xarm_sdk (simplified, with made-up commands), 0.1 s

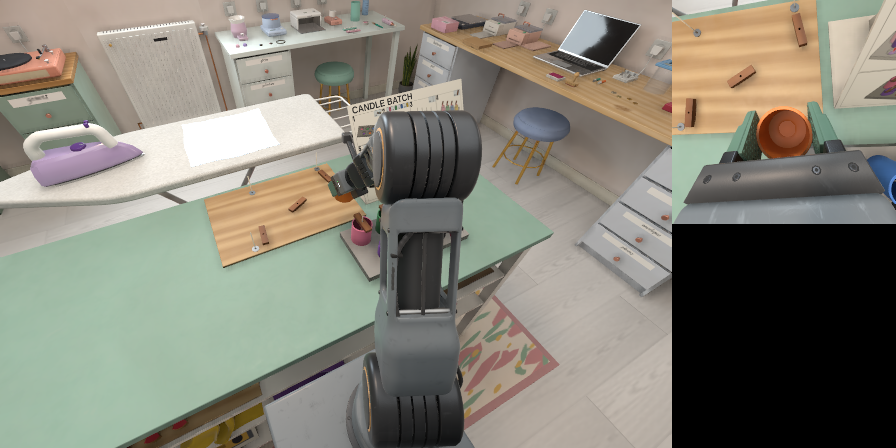R 576 -167 136, 64 5 -77, 8 -100 0, 55. Base. Head -26 48. Camera 11 132 687, 60 -29 -74, -44 -90 0
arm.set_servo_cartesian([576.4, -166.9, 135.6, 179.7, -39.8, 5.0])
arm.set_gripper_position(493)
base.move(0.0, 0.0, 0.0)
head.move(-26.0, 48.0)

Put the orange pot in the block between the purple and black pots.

arm.set_servo_cartesian([531.1, -200.3, 145.6, 180.0, -39.4, 3.3])
arm.set_gripper_position(412)
